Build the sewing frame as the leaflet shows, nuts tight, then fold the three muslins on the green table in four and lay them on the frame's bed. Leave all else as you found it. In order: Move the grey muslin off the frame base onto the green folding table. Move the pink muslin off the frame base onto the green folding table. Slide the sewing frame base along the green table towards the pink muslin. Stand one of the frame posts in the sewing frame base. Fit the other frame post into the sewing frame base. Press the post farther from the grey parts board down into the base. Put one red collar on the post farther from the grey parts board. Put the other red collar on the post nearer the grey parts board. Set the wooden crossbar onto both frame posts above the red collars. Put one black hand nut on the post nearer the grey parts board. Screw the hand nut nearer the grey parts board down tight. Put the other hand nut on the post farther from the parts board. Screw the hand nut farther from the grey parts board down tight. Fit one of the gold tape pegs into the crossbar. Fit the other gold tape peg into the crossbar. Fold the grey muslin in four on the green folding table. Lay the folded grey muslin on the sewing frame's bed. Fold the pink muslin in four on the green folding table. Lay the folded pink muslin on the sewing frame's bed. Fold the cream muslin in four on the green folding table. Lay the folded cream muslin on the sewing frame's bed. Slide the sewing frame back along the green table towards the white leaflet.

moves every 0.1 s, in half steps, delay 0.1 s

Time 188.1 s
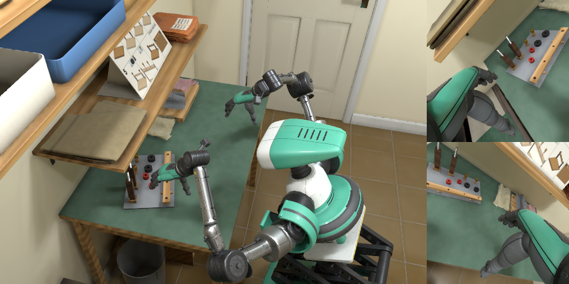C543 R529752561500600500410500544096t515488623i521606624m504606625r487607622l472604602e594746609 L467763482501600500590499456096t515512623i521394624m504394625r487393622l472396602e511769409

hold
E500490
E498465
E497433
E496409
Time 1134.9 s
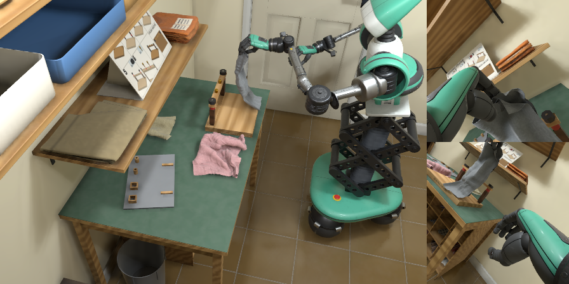C543 R615799735445582484421443477030t515524624i521569625m504569625r487569622l472571609e738749771 L534742672431571514569571486000t514466623i518452624m504454625r487453622l473451609e607745580

L479522506
L479522506
L480522503
L482522503
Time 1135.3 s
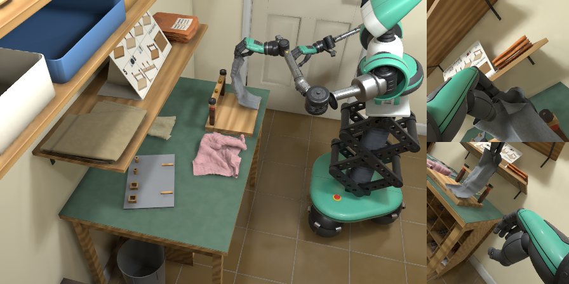C543 R615799735445582484421443477030t515524624i521569625m504569625r487569622l472571609e738749771 L530747673431571514569571486000t514466623i518452624m504454625r487453622l473451609e607747582

L483522505
L481522505
L481524505
L482526503
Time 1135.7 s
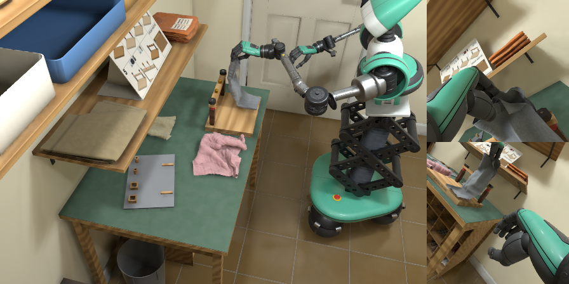C543 R615799735445582484421443477030t515524624i521569625m504569625r487569622l472571609e738749771 L526751674431571514569571486000t514466623i518452624m504454625r487453622l473451609e607749584

L487526504
L490526502e499504504
L492528503
L494528501
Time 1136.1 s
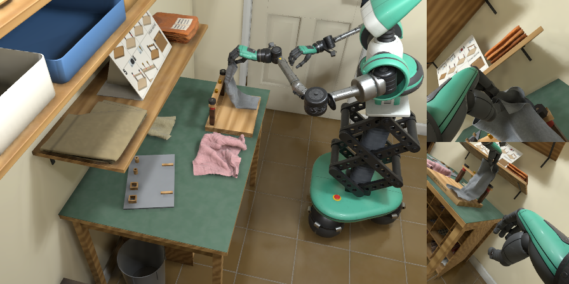C543 R615799735445582484421443477030t515524624i521569625m504569625r487569622l472571609e738749771 L523757675431571514569571486000t514466623i518452624m504454625r487453622l473451609e607751585

L498528500
L500526500
L500524500
L500518500
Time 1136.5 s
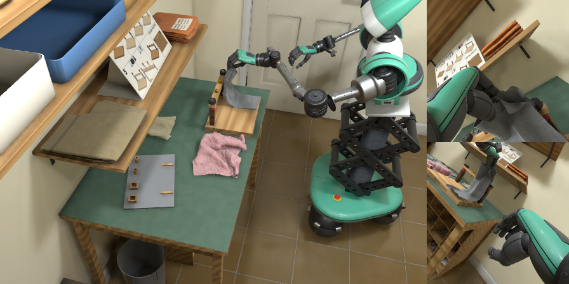C543 R615799735445582484421443477030t515524624i521569625m504569625r487569622l472571609e738749771 L523763675431571514569571486000t514466623i518452624m504454625r487453622l473451609e607753586

L498512500
hold
L500502500
hold
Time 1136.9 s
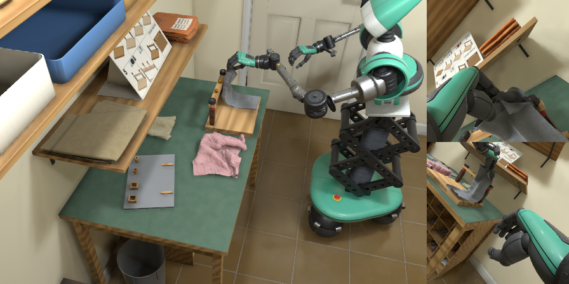C543 R615799735445582484421443477030t515524624i521569625m504569625r487569622l472571609e738749771 L522765675431571514569571487000t514466623i518452624m504454625r487453622l473451609e608754586

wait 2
L502504498
L504510497500500502500
L506516497
L508520499501500504500
L510526498501500504500
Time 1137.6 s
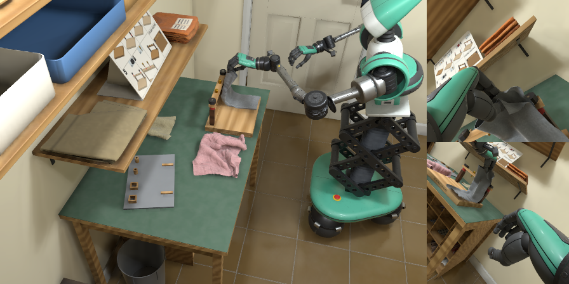C543 R615799735445582484421443477030t515524624i521569625m504569625r487569622l472571609e738749771 L523767675430570514569571487000t514466623i518453624m504454625r487453622l473451609e608755585

L513530496501500506500e506512491
L515528495501500506500
L515528495501500506500
L517528495501500506500
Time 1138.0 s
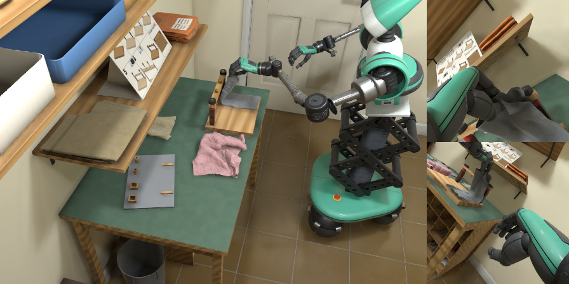C543 R615799735445582484421443477030t515524624i521569625m504569625r487569622l472571609e738749771 L525773674427567514566574487000t514466623i518453624m504454625r487453622l473451609e609758584

L519526495501500506500
L523524494501500506500
L523524492501500506500
L525524494501500506500
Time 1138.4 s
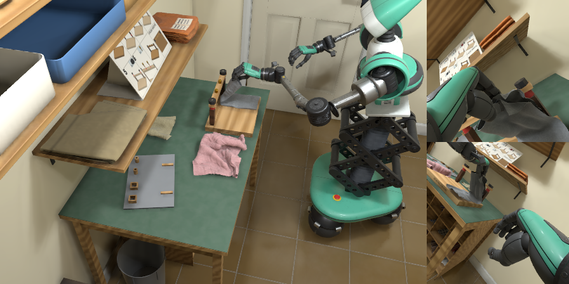C543 R615799735445582484421443477030t515524624i521569625m504569625r487569622l472571609e738749771 L529778673424564515563577488000t514466623i518452624m504454625r487453622l473451609e611762582

L525522494501500506500
L527522493501500506500
L525522492501500506500e508508488
L525524494
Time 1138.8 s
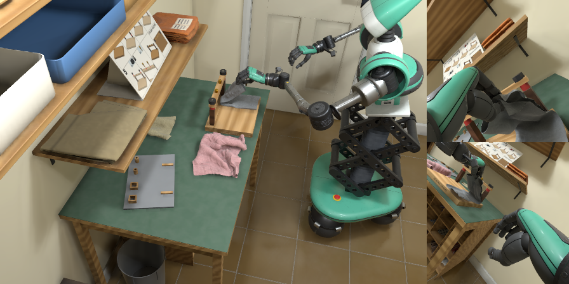C543 R615799735445582484421443477030t515524624i521569625m504569625r487569622l472571609e738749771 L534783672422560515559580488000t514466623i518453624m504454625r487453622l473451609e614765579

L523522494503500504500
L523524492501500504500
L523524494501500504500
L523522494501500504500
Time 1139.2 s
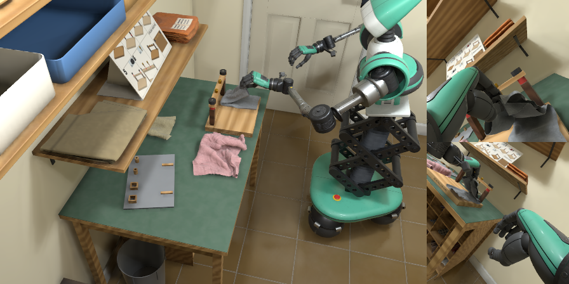C543 R615799735445582484421443477030t515524624i521569625m504569625r487569622l472571609e738749771 L539788670420558516557582489000t514466623i518453624m504454625r487453622l473451609e615767577

L523524494501500504500
L523522492501500504500
L523522494501500504500
L521520494501500504500
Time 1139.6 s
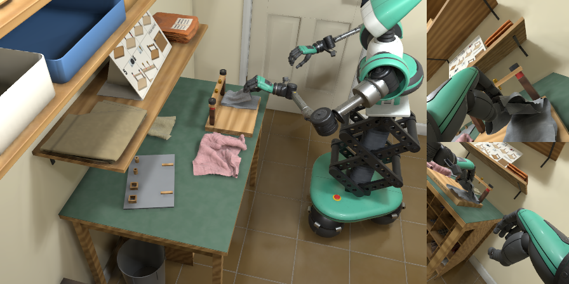C543 R615799735445582484421443477030t515524624i521569625m504569625r487569622l472571609e738749771 L544793669418555516554583489000t515466623i517453624m504454625r487453622l473451609e618770576

L519518495501500504500
L513514496e501502496
L510510496
hold
